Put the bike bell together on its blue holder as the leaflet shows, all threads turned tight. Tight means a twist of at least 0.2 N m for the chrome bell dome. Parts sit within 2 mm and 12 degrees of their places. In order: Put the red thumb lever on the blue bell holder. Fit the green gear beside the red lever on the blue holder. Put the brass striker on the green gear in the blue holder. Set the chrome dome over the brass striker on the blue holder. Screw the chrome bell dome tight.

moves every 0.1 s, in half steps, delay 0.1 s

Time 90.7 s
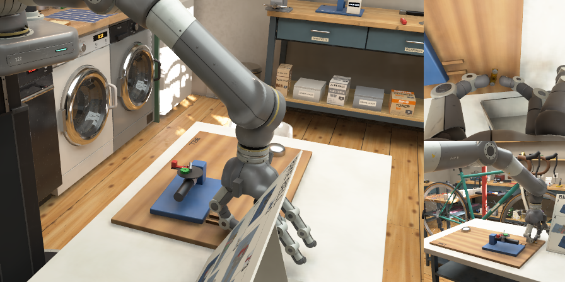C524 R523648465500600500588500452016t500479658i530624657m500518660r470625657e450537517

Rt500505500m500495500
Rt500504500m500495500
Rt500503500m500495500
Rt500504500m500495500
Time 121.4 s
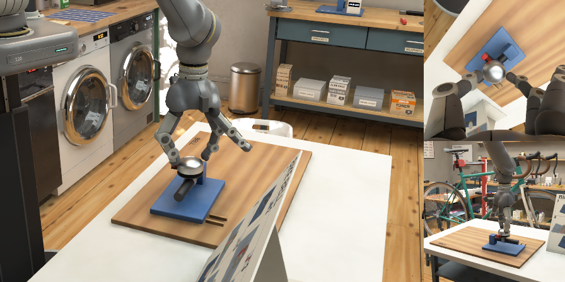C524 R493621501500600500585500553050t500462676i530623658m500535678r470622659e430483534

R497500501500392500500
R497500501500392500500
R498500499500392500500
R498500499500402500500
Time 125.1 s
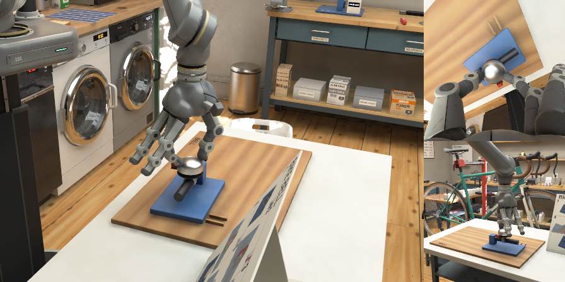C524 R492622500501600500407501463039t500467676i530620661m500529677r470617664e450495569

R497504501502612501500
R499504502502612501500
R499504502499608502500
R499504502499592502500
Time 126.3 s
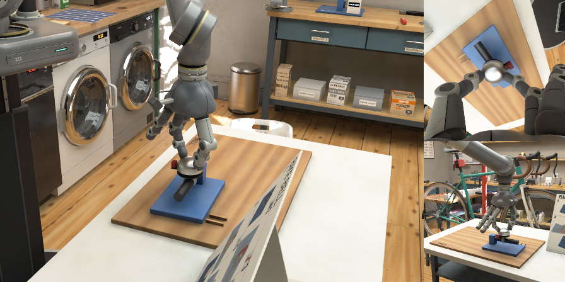C524 R492622501500600500440500580037t500467675i530620661m500528677r470618663e457507581

R498500499500434500500t500497500m500504500r500499501
R498500499500410500500t500495500m500505500
R500500500500396500500
R501500498500392500500
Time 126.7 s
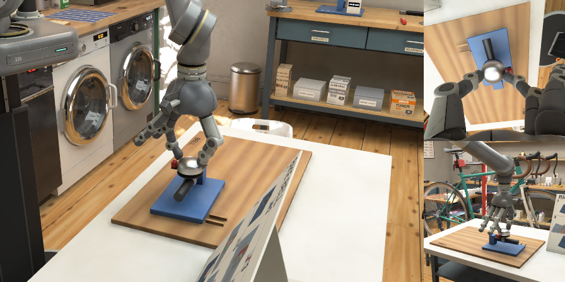C524 R492622501500600500411500546042t500465675i530620661m500531677r470617664e454502577

R499498497500392500500i500502498m500503500r500503497
R499498497500392500500i500503497m500503501r500505495
R500500500500390500500i500504496
R501500498500390500500m500502501r500505496
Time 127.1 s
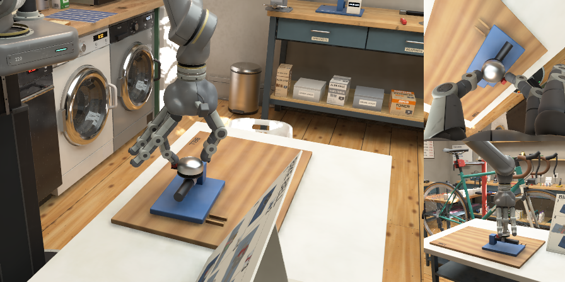C524 R492622500500600500411500454049t500462675i530619662m500535678r470617664e448492565

R501500498500392500500r500503497
R501498498500392500500i500503497r500505496
R500498500500392500500r500506495e481484465
R502500501502392501500
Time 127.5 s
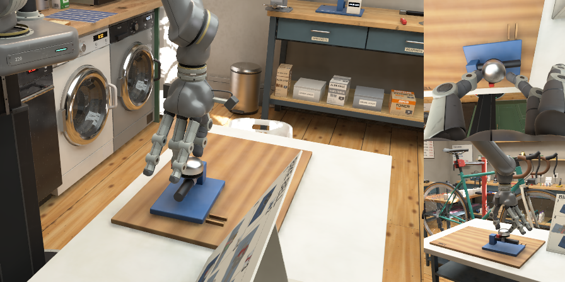C524 R492621500500600500477500403050t500462675i530618662m500536678r470621660e443487556

R502500501500392500500i500503497
R500500500500392500500i500503497
R497500501500392500500
R502500501500390500500i500505496
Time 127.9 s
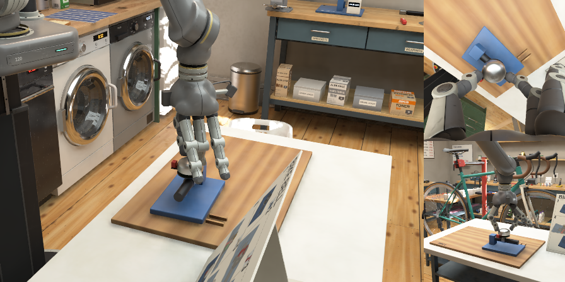C524 R493622500500600500558500418050t500462675i530616665m500536678r470624658e438484547

R502500501500390500500i500506495
R500500500500392500500
R499500502500392500500i500505496
R499500502500392500500i500505496
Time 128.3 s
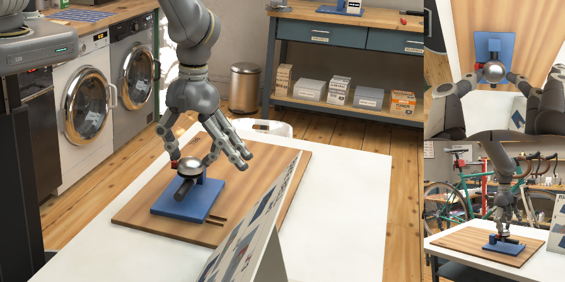C524 R493622500500600500598499479050t500462675i530619662m500536678r470624658e434483540

R500500500499392502500i500505496
R500500500499392502500i500503497
R499500502502392501500
R497500501502390501500e483502470
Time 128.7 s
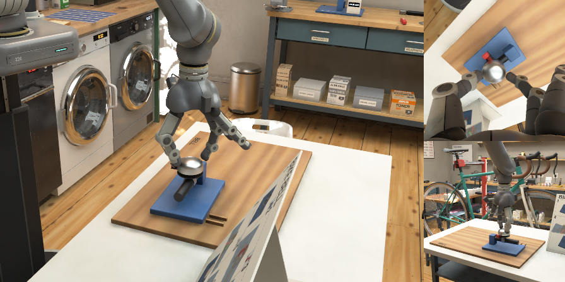C524 R493621501500600499580500560050t500462675i530623658m500536678r470624658e430483532

R498500499500390500500
R497500501500392500500
R497500501500396500500
R498500499500410500500
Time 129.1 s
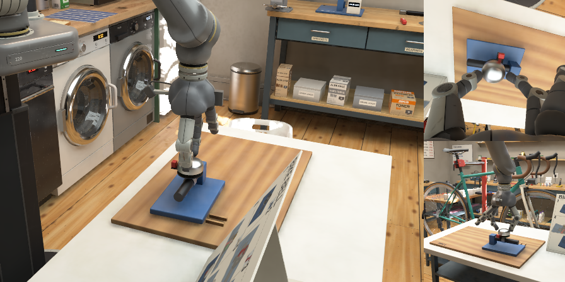C524 R492621501500600500497500600050t500462675i530624657m500536678r470624658e425484524

R500500500500432500500
R500500500500464500500
R500500500500488500500
hold
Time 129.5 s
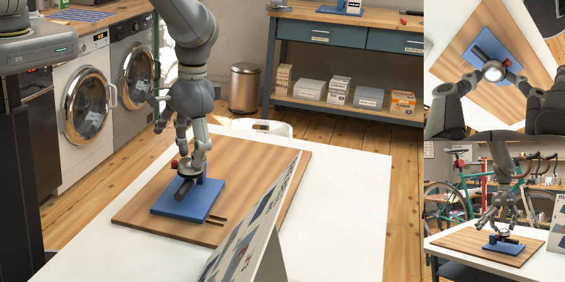C524 R492621501500600500456500590050t500462675i530624657m500536678r470624658e423485521

hold
R500504500t500503501m500496500
R500506500500504500500t500504501m500495500
R500506500500520500500t500504500m500495500
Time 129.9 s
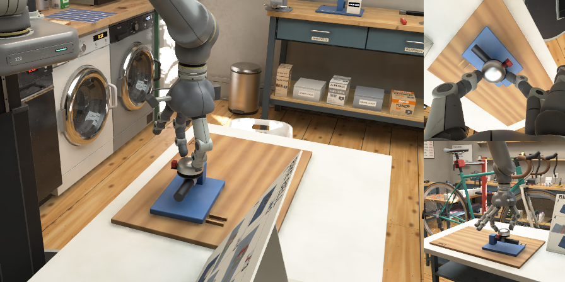C524 R492622501500600500455500589049t500463676i530624657m500535678r470624658e423485521

R500502500500542500500t500499500m500495500
R499502502502574501500t500505499i500499501m500492498
R500504500502600501500t500506499i500496503r500499501
R500502500500612500500t500507499i500495504r500498502
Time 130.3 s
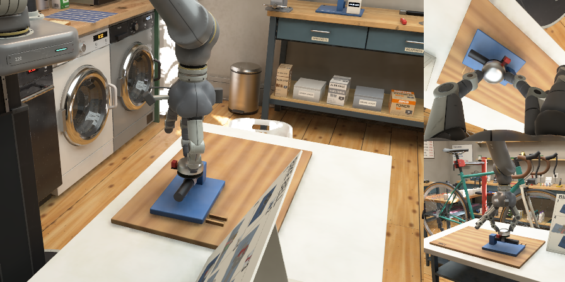C524 R493622501500600500487500599044t500464676i530624657m500531678r470624658e425485523

R500502500500614500500i500495504m500493498
R500502500500612500500i500496503r500498502
R500502500500612500500e524498539
R500502500500612500500i500498502
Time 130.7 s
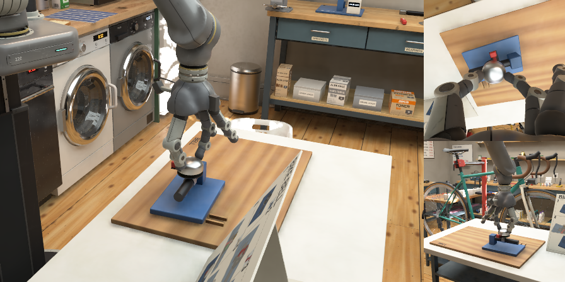C524 R493622501500600500575500566042t500465676i530618662m500531678r470621660e430483533

R500502500500612500500
R498504499500612500500
R498504499500612500500
R498502499500612500500
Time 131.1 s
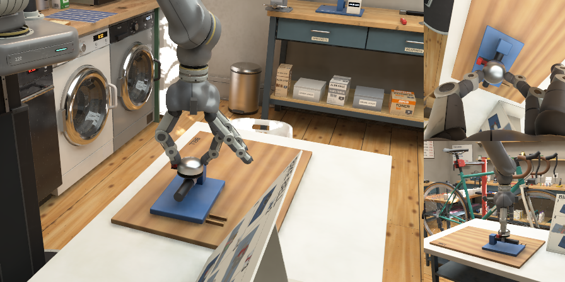C524 R493622500500600500599500486042t500466676i530617663m500532678r470620661e435484541

R498504499500612500500
R498504499500612500500e524510544
R498504499500612500500
R498504499500612500500
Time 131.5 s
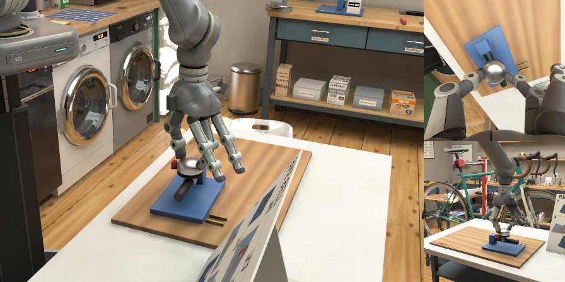C524 R493622500500600500562500421042t500466676i530617663m500531678r470620661e439485547

R496504498500614500500
R496504500500612500500
R496504500500612500500
R496504500499612502500
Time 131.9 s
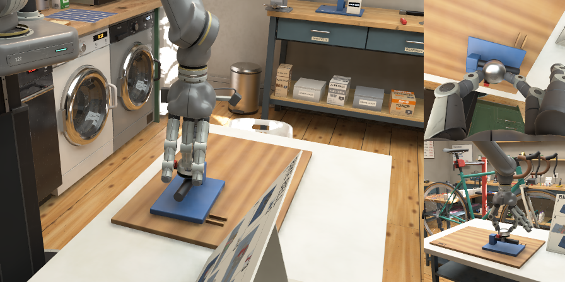C524 R493622500501600500469500405042t500466676i530617663m500531678r470620661e445489558

R497504501499612502500
R497504501500612500500
R497504503500612500500e528536550
R497504503500612500500
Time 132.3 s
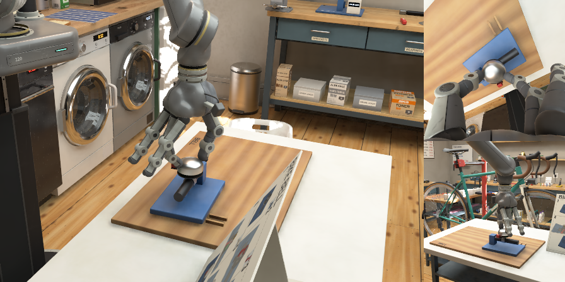C524 R492622500500600500412500453041t500466676i530617663m500531678r470620661e449493566

R499504502499612502500
R499504502499612502500
R499504502500610500500
R497504501500594500500
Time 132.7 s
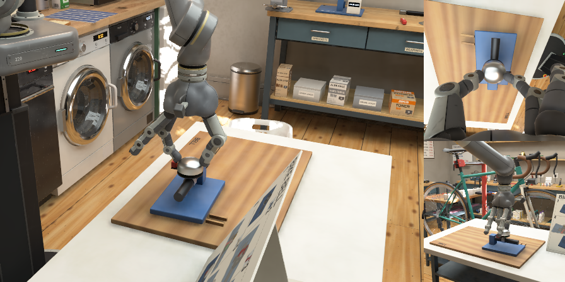C524 R492622501500600500412500547041t500466676i530617663m500530677r470620661e455504578

R497504501502570501500
R499504502502540501500
hold
hold
